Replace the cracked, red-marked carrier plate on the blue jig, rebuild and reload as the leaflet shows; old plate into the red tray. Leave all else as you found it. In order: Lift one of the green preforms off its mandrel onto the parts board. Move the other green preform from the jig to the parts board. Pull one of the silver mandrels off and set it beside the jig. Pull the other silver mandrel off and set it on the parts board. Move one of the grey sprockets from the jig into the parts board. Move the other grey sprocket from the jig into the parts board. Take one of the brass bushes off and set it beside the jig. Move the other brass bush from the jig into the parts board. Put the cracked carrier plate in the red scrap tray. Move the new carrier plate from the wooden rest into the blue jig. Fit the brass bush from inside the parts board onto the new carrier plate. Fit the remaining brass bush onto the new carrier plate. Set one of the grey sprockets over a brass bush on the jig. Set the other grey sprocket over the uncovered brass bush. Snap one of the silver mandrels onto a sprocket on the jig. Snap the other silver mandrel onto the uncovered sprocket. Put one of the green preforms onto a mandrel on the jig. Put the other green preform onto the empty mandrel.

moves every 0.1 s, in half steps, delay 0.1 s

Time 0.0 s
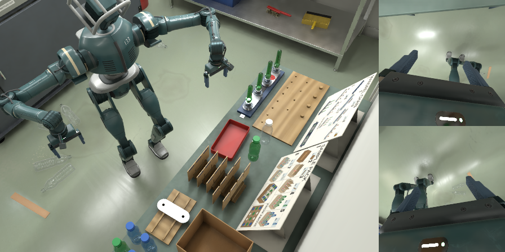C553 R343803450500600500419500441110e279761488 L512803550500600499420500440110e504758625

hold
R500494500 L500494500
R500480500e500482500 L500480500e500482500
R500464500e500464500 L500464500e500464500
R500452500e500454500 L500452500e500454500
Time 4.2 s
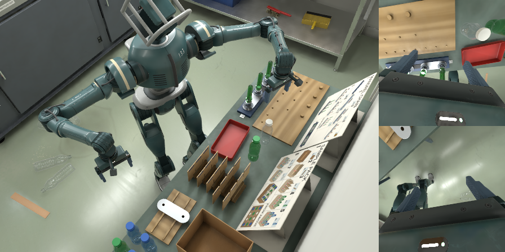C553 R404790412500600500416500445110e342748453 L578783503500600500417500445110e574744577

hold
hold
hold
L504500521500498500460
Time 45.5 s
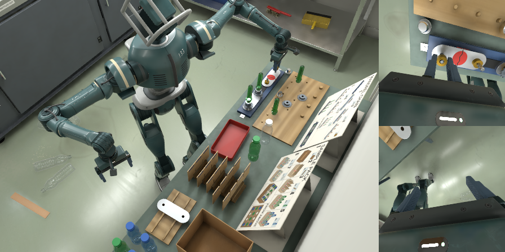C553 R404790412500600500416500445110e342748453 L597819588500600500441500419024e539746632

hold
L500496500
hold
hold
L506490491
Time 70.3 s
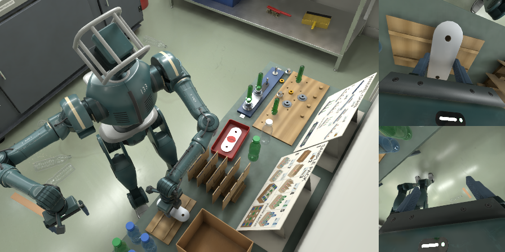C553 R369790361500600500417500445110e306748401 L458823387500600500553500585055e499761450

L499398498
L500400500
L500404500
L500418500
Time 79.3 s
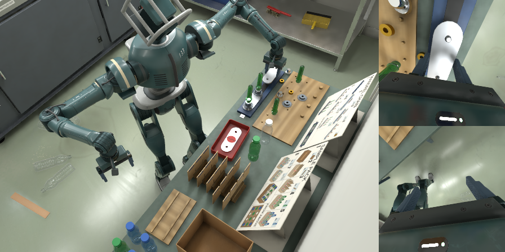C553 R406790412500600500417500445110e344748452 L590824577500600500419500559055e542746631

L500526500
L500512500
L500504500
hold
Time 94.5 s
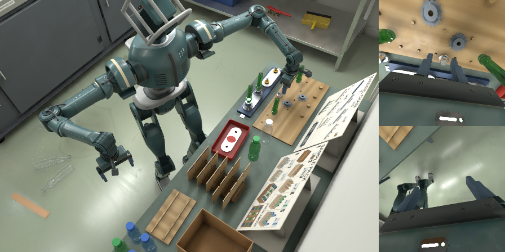C553 R406790412500600500417500445110e343748452 L604821540500600500441500419044e566748603

L509510445
L505506474
L502502492
L500500500
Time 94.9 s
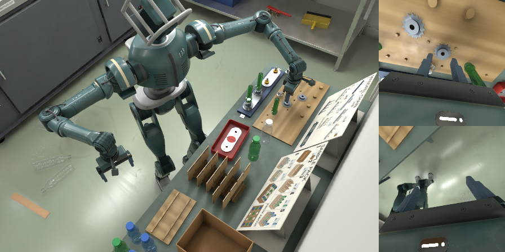C553 R406790412500600500417500445110e343748452 L605822533500600500441500419044e569749597

hold
L500502500
L501514502
L501528502
L500536500
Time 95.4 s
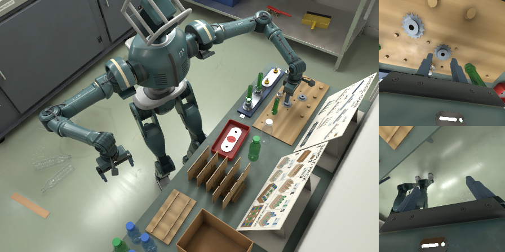C553 R406790412500600500417500445110e343748452 L605825533500600500441500419044e569750596

L500536500
L500532500
L498526501
L500514500
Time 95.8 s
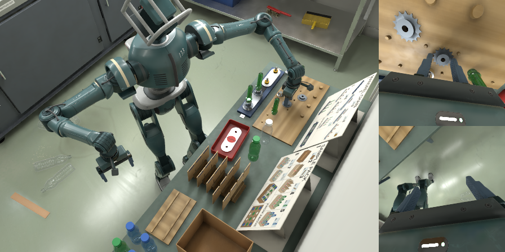C553 R406790412500600500417500445110e343748452 L605832533500600500441500419044e570751594

L500506500
hold
L500500500500500500475
hold
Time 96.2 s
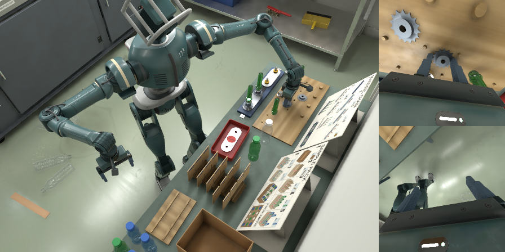C553 R406790412500600500417500445110e343748452 L605832533500600500441500419037e570751594

hold
hold
L500496500
L499478503
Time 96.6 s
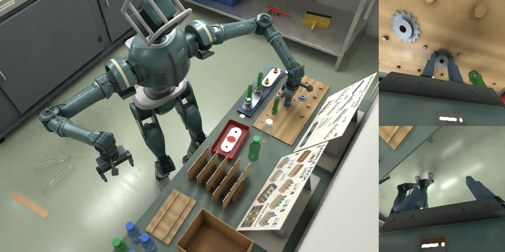C553 R406790412500600500417500445110e343748452 L605832533500600500441500419029e570751594

L496458505
L486438520
L474430537
L459440560
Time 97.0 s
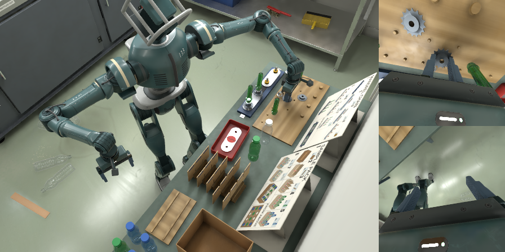C553 R406790412500600500417500445110e343748452 L603823535501600500441500419029e568750598

L450456575
Re498500501 L445474583e442502585
L445486586
L444496584
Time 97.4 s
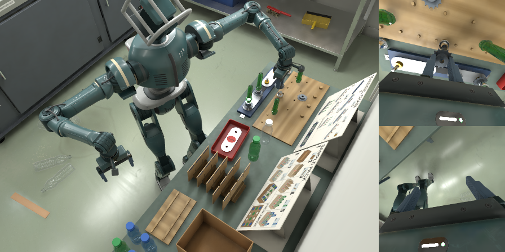C553 R406790412500600500417500445110e343748452 L591814553501600500441500419029e555748619

L448500579
L459506560
L473510540
L486508520
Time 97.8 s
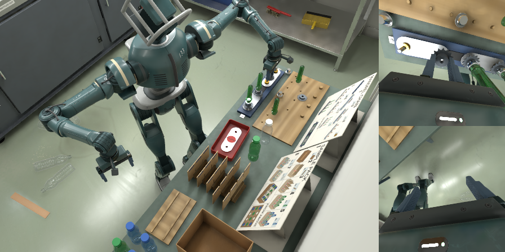C553 R406790412500600500417500445110e343748452 L583815566501600500441500419029e545748628

hold
hold
hold
L500508500
L500518500
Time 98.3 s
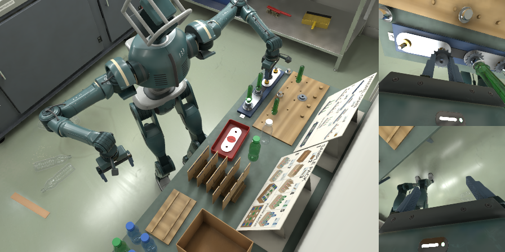C553 R406790412500600500417500445110e343748452 L582816567500600500441500419029e543747630

L500528500e503506498
L500532500
L501530502
L501524502
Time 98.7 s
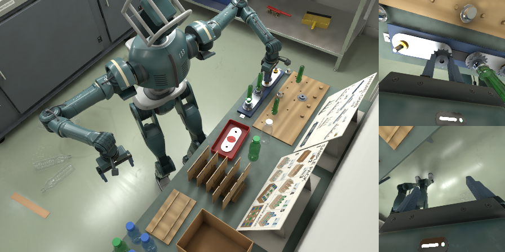C553 R406790412500600500417500445110e344749452 L582821567500600500441500419029e543748630

L498516501
hold
hold
hold
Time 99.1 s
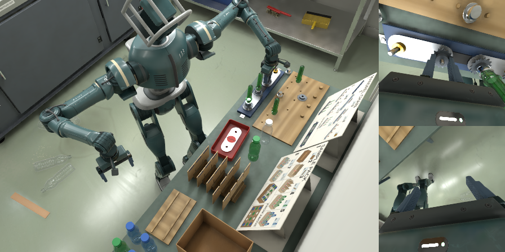C553 R406790412500600500417500445110e344748452 L582824568500600500441500419029e544748629

L500502500500500500515
hold
hold
hold
L499496498
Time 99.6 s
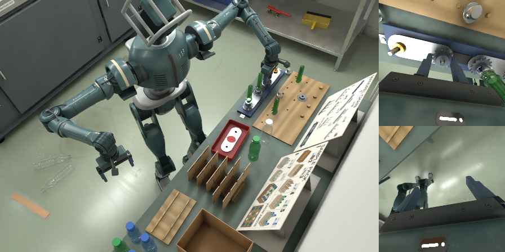C553 R406790412500600500417500445110e344748452 L582825568500600500441500419044e544748629

L500476500
L502454499
L507446496
L517452490
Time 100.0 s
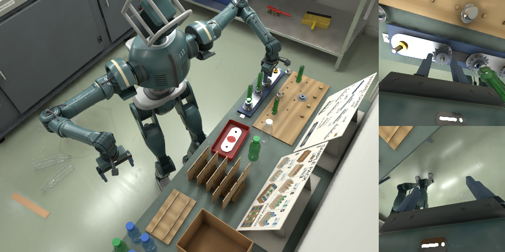C553 R406790412500600500417500445110e344748452 L582818567501600500441500419044e543747630

L544470476
L570488462
L588504448
L596512446
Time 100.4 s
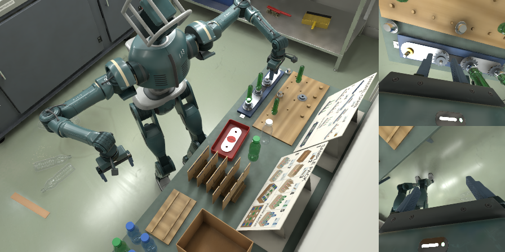C553 R406790412500600500417500445110e344748452 L593813561500600500441500419044e553748621

L598518445
L598522445
L598526445e558502408
L592526448e550500406
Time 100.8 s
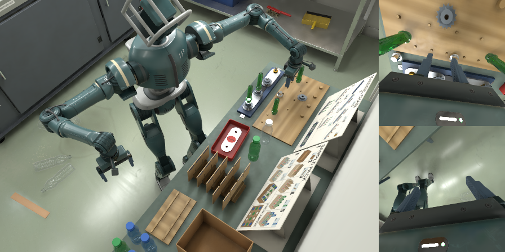C553 R406790412500600500417500445110e344748452 L613817550500600500441500419044e566749603

L572526461e538500420
L547524473
L525514487
hold
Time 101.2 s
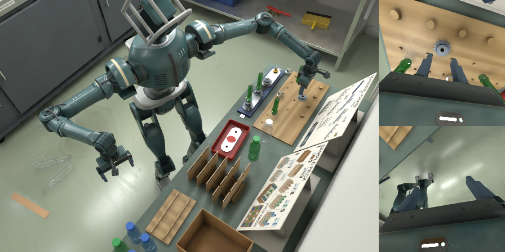C553 R406790412500600500417500445110e343748452 L625821542500600500441500419044e571749592

hold
hold
L501514502
L501528502
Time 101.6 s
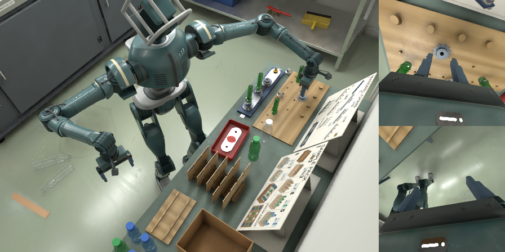C553 R406790412500600500417500445110e343747452 L626822542500600500441500419044e571750590

L500538500
L500538500
L500534500
L500526500
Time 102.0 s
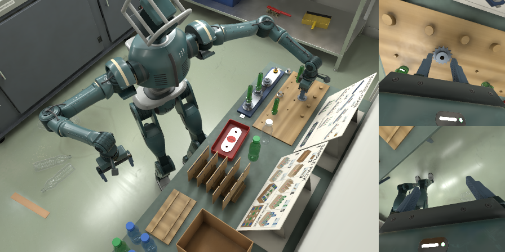C553 R406790412500600500417500445110e343748452 L626830542500600500441500419044e572752588

L500514500
hold
hold
L500500500500500500475
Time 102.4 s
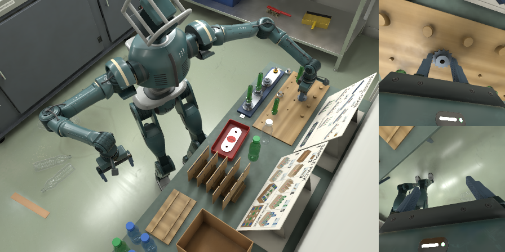C553 R406790412500600500417500445110e343748452 L626832542500600500441500419044e572752588

hold
hold
hold
hold
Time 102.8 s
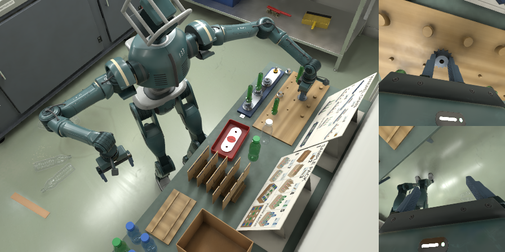C553 R406790412500600500417500445110e343748452 L626832542500600500441500419029e572752588

hold
L498496501
L498480504
L494460509
L482448528
L468446550
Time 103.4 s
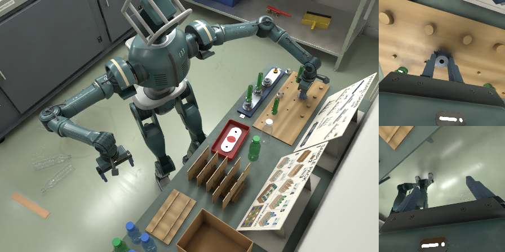C553 R406790412500600500417500445110e343748452 L626829543500600500441500419029e571751590

L456454569
L449464581
L446472585
L445478586
